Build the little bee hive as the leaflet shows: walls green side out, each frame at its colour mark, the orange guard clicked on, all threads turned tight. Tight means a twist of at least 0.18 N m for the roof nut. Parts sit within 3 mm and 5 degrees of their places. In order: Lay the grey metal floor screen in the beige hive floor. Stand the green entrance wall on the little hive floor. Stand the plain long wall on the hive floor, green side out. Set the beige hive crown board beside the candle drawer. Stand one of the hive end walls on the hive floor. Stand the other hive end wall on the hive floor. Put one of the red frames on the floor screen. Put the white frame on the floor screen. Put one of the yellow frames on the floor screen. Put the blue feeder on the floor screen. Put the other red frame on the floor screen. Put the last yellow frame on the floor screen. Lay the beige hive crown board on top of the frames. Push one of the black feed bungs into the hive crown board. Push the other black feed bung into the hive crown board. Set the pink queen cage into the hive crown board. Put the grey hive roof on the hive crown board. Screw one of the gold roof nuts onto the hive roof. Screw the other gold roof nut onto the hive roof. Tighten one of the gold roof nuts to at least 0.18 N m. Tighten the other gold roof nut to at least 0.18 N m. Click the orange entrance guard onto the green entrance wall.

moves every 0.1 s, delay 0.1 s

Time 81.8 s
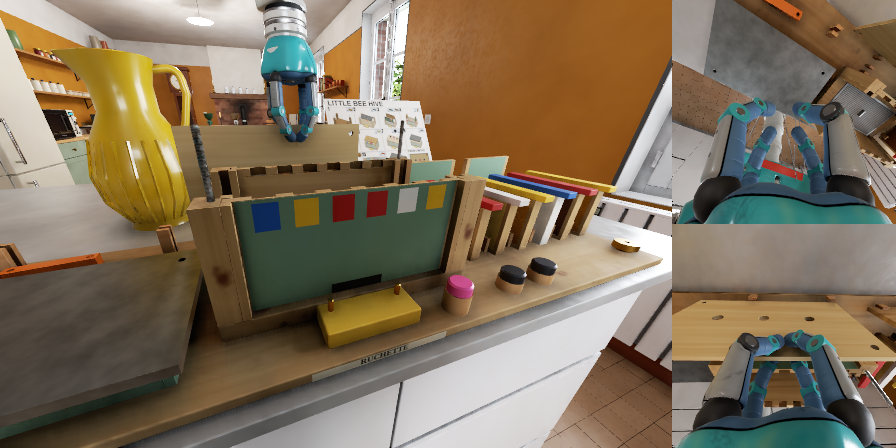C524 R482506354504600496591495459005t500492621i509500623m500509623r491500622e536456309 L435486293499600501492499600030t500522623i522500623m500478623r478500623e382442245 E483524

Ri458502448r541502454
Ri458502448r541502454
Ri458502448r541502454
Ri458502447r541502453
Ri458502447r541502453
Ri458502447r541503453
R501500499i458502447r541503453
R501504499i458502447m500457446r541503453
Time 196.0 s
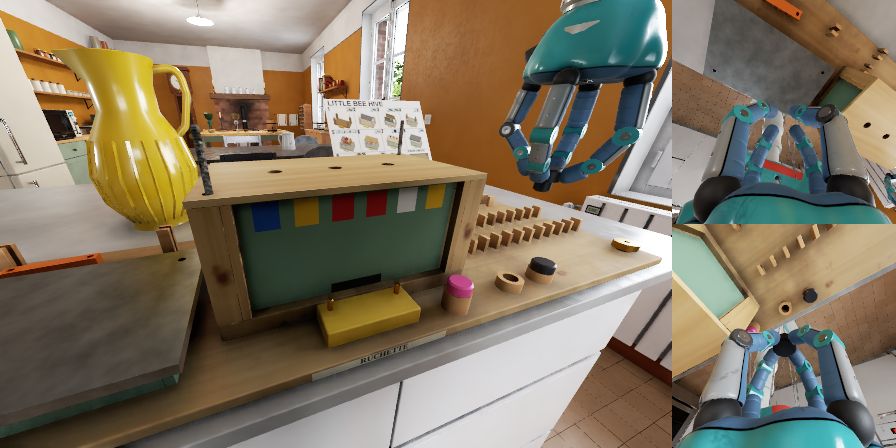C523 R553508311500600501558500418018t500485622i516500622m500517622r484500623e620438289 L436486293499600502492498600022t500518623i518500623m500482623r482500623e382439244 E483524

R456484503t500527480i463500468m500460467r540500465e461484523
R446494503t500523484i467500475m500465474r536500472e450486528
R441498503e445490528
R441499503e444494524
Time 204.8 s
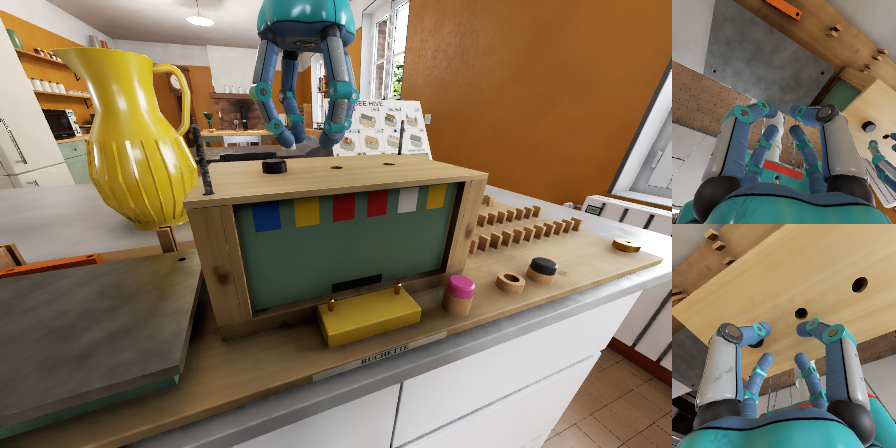C524 R496503316501600500559500419042t500472623i527500623m500527623r473500623e564433308 L436486293500600502492498600022t500518623i518500623m500482623r482500623e382439244 E483524

R560502499
R560502499500500500500
R560502499
R561501498e556504478
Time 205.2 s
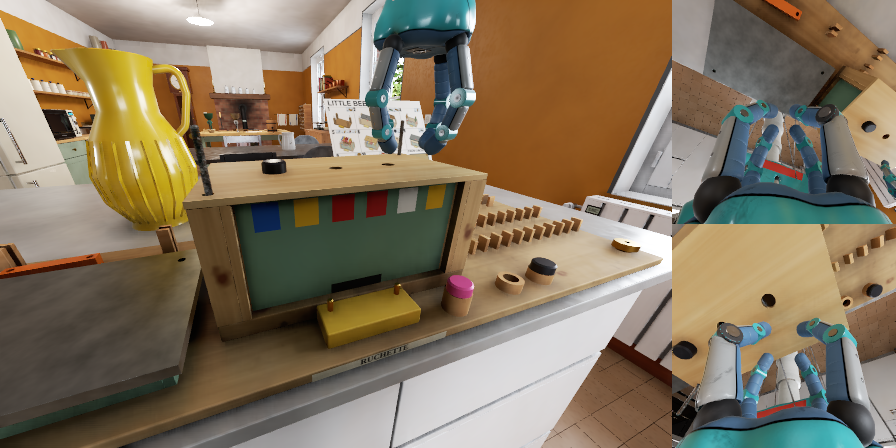C524 R522505316500600500558500419042t500472623i528500623m500528623r473500623e588432305 L436486293500600502492498600022t500518623i518500623m500482623r482500623e382439244 E483524

R560501498e554505473
R560501499e552508469
R558503499500501500500
R556505499
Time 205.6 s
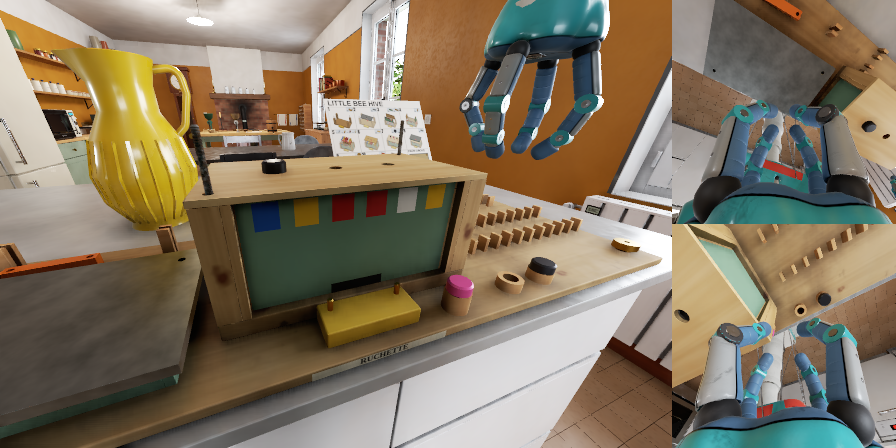C524 R548506316500600500558500419042t500472623i528500623m500528623r473500623e613435294 L436486293500600502492498600022t500518623i518500623m500482623r482500623e382439244 E483524

R547511499
R532521500
R518531500
R507539500
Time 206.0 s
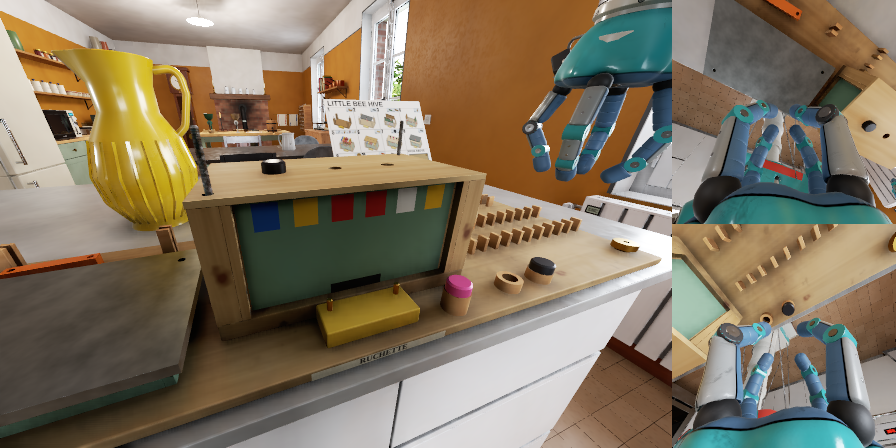C523 R566513316500600500558500418042t500472623i528500623m500528623r473500623e628441282 L436486293499600502492498600022t500518623i518500623m500482623r482500623e382439244 E483524

R502540500
R500536500
R500527500
R500516500e495502507
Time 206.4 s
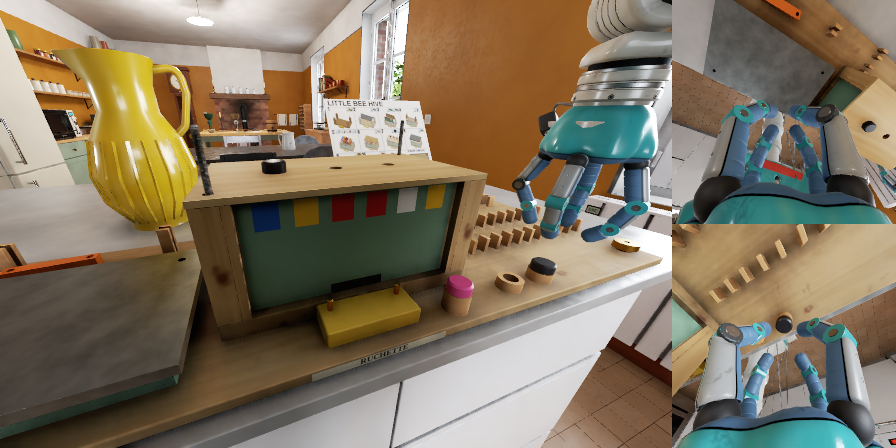C523 R567530316500600500558500418042t500472623i528500623m500528623r473500623e627446286 L436486293499600502492498600022t500518623i518500623m500482623r482500623e382439244 E483524

R500506500
hold
hold
hold
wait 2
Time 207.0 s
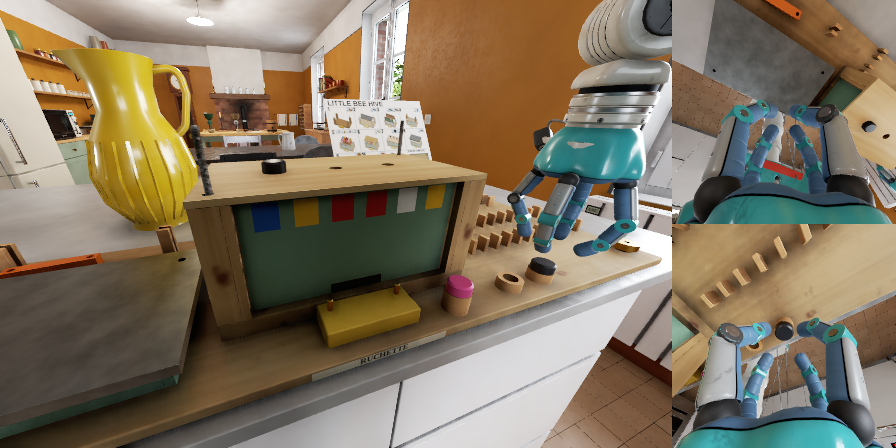C523 R567533316500600500558500418042t500472623i528500623m500528623r473500623e626447288 L436486293499600502492498600022t500518623i518500623m500482623r482500623e382439244 E483524

R500502499
R500507498
R500514498
R500519498
R500517499
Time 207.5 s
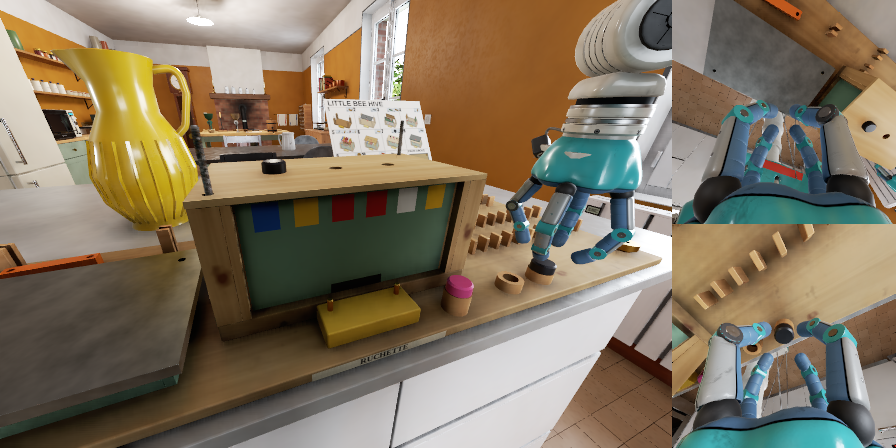C523 R567536316500600500558500418042t500472623i528500623m500528623r473500623e625448289 L436486293499600502492498600022t500518623i518500623m500482623r482500623e382439244 E483524

R500510499
R500504499
hold
hold
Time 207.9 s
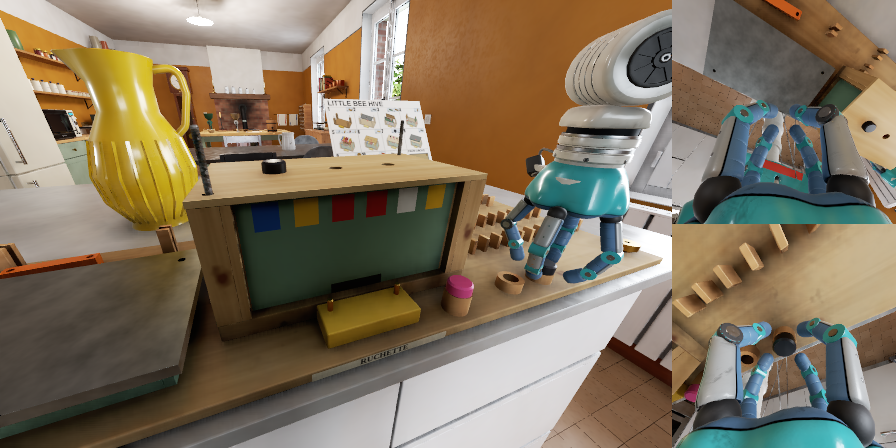C523 R567542315500600500558500418042t500472623i528500623m500528623r473500623e624450291 L436486293499600502492498600022t500518623i518500623m500482623r482500623e382439244 E483524

hold
Rt500506500i495500500m500495500r506500500
hold
Rt500506500i495500500m500494500
Rt500506500i495500500m500494500r506500500
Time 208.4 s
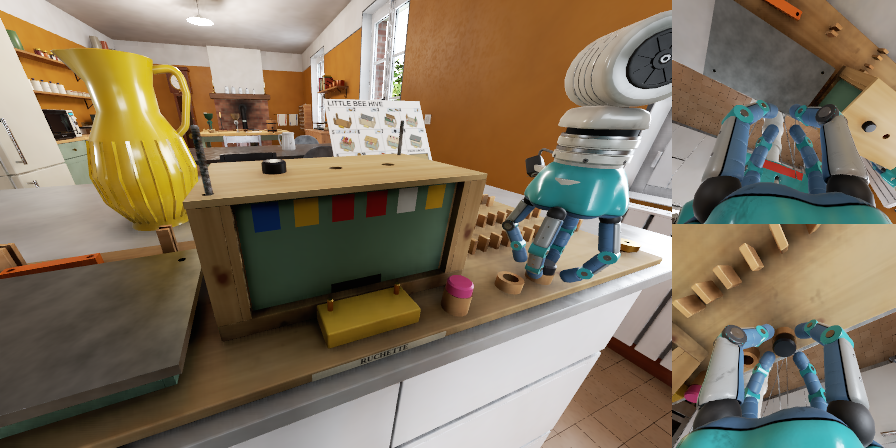C523 R567542315500600500558500418034t500477623i524500623m500524623r477500623e624450291 L436486293499600502492498600022t500518623i518500623m500482623r482500623e382439244 E483524

Rt500506500i495500500m500494500r506500500
Rt500506500i495500500m500494500r506500500
Rt500506500i494500500m500494500r506500500
Rt500501500i494500500m500499500
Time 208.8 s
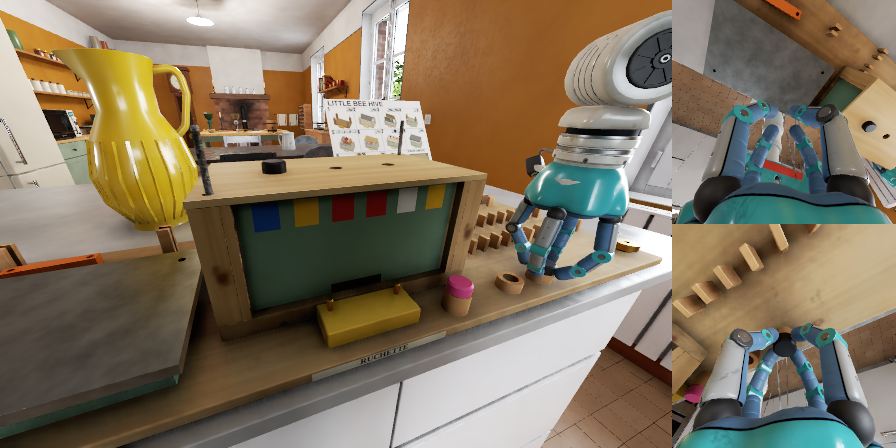C523 R567542315500600500558500418023t500483624i519500623m500519624r482500624e624450291 L436486293499600502492498600022t500518623i518500623m500482623r482500623e382439244 E483524

Rt500508496i490500496m500488495r511500495
Rt500522486i471500480m500469479r530500479
Rt500533474i459500461m500457460r542500459
Rt500535470i457500454m500455452r544500452
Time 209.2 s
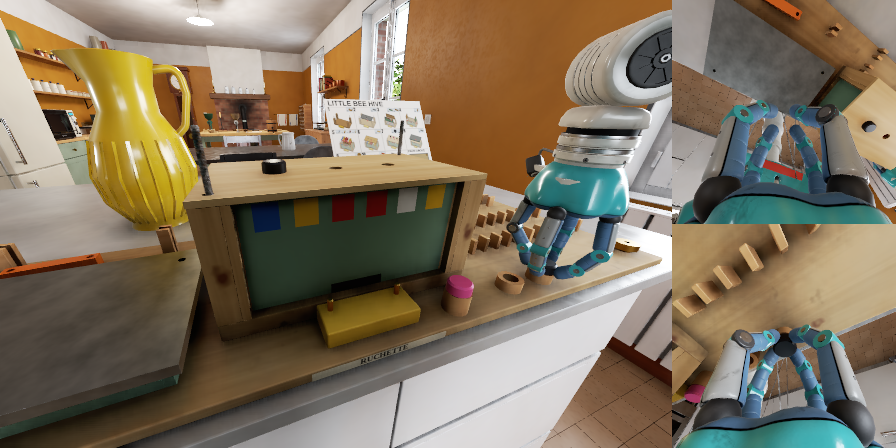C523 R567542315500600500558500418019t500485623i517500623m500517623r484500623e624450291 L436486293499600502492498600022t500518623i518500623m500482623r482500623e382439244 E483524

R500496499i457500456m500455454r544500454
R500492499
R500481499i458500457
R500465499
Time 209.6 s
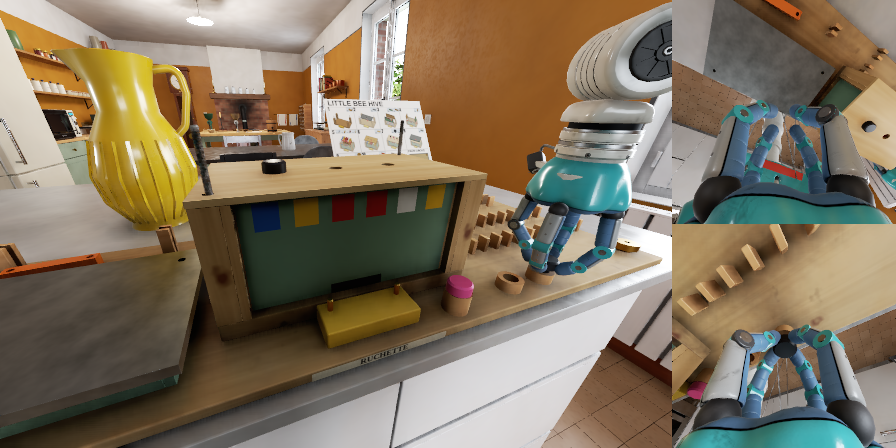C524 R567540315500600500558500418018t500486622i516500622m500517623r485500623e624450290 L436486293499600502492498600022t500518623i518500623m500482623r482500623e382439244 E483524

R500451499500500499500
R500444499
R495446500500500500500e502484488
R488452502
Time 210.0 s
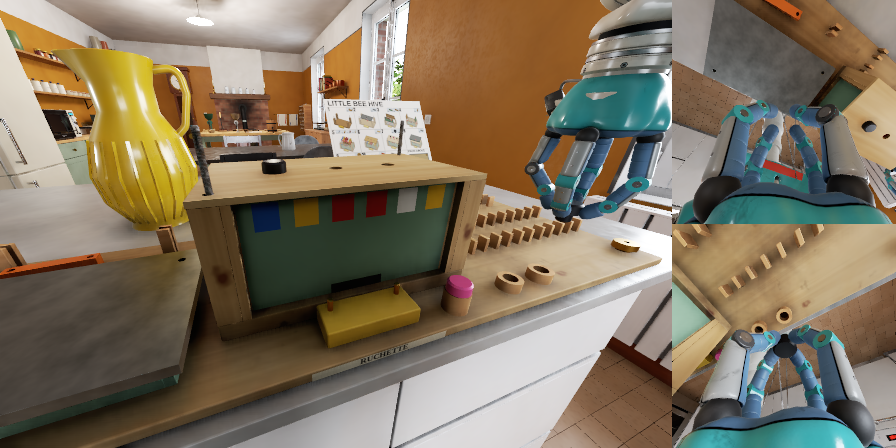C523 R566519316501600500558500418018t500486622i516500622m500517623r485500623e628445284 L436486293499600502492498600022t500518623i518500623m500482623r482500623e382439244 E483524

R475464505
R461476508
R451483511
R445486513
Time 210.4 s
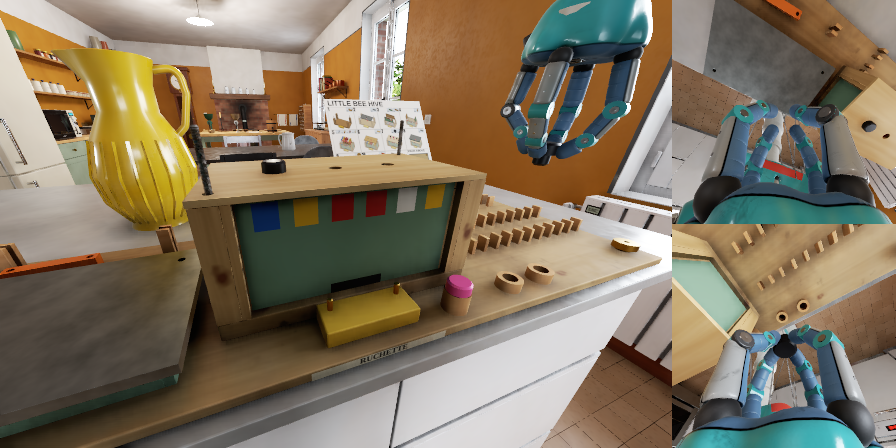C523 R553505318501600500558500418018t500486622i516500622m500517623r485500623e621438288 L436486293499600502492498600022t500518623i518500623m500482623r482500623e382439244 E483524

R443487513e449486530
R443487512e447488525
R448495511e451496522
R455510510e457504520
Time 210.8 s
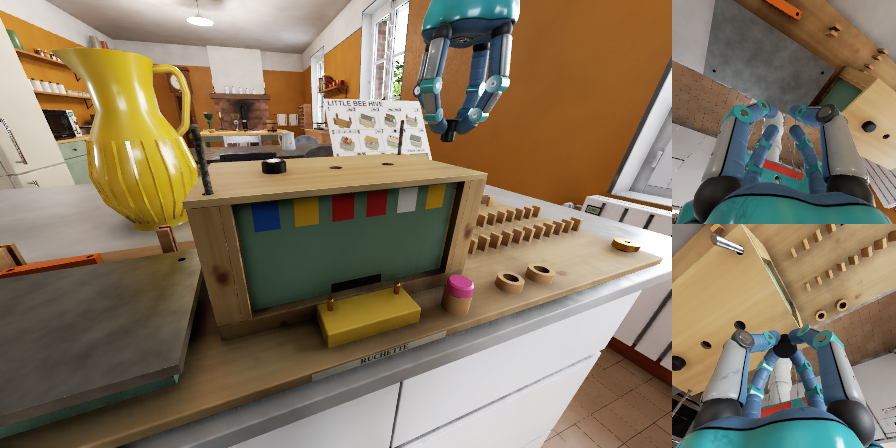C523 R529500324501600500557500418018t500486622i516500622m500517623r485500623e599432301 L436486293499600502492498600022t500518623i518500623m500482623r482500623e382439244 E483524

R467515508e467507515
R482509504e481504507
R493501501
R498498499500500501500
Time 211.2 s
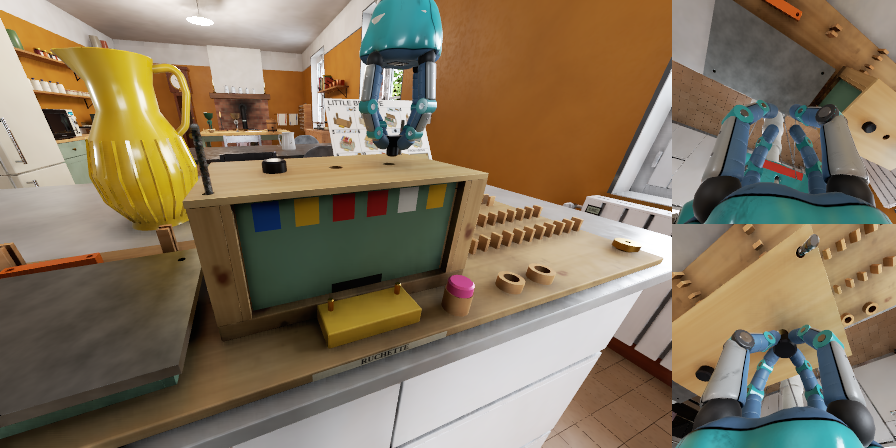C524 R516505327501600500557500418018t500486622i516500622m500517623r485500623e585434307 L436486293499600502492498600022t500518623i518500623m500482623r482500623e382439244 E483524

hold
hold
hold
hold
R500500500
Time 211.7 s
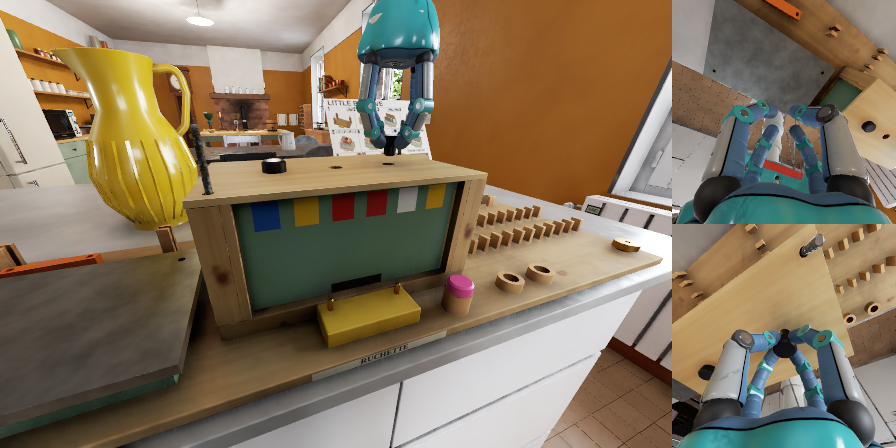C524 R516505327500600500557500418018t500486622i516500622m500517623r485500623e584434307 L436486293499600502492498600022t500518623i518500623m500482623r482500623e382439244 E483524

R500501500500501500500
R500502500t500533472
R500503500
R500505500501500500500
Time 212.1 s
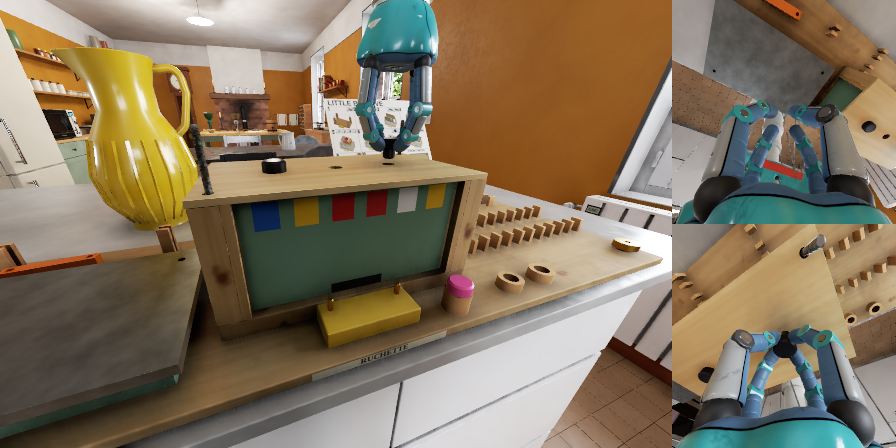C524 R516506327500600500557500418018t500486622i516500622m500517623r485500623e584434308 L436486293499600502492498600022t500518623i518500623m500482623r482500623e382439244 E483524

R501506499
R501506499
R501507499
R501508499
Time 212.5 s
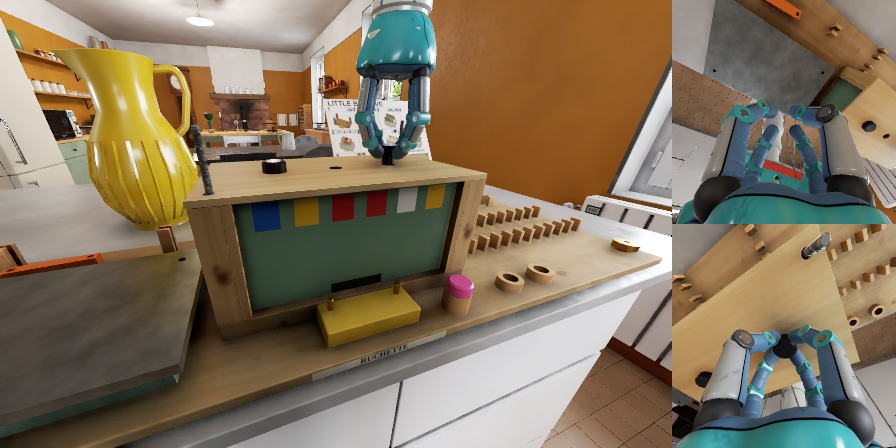C523 R516508328500600501557501418018t500486622i516500622m500517623r485500623e584435308 L436486293499600502492498600022t500518623i518500623m500482623r482500623e382439244 E483524

R501508499
hold
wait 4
Rt500519489i473500483m500471482r528500482
Rt500501500i499500500m500499500r501500500
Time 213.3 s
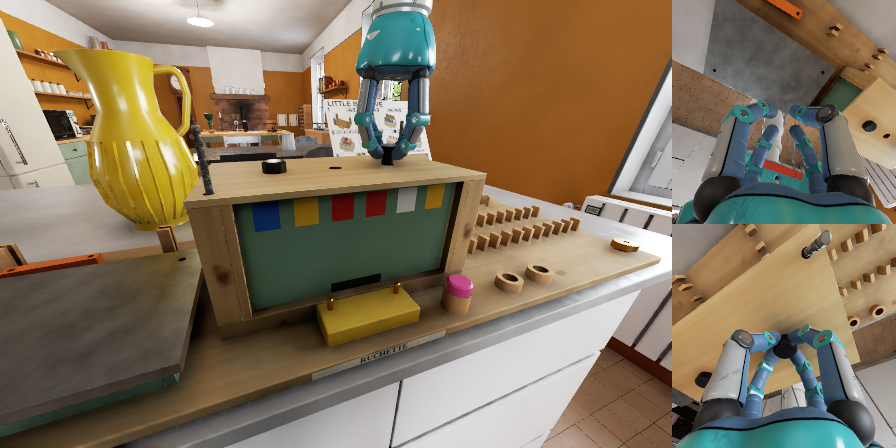C523 R516508328500600502557502418018t500486622i516500622m500517623r485500623e584435308 L436486293499600502492498600022t500518623i518500623m500482623r482500623e382440244 E483524

Rt500499500i501500500m500501500r499500500
Rt500497500i502500500m500502500r498500500
Rt500497499i502500499m500502499r498500499
Rt500493500i506500500m500505500r493500500
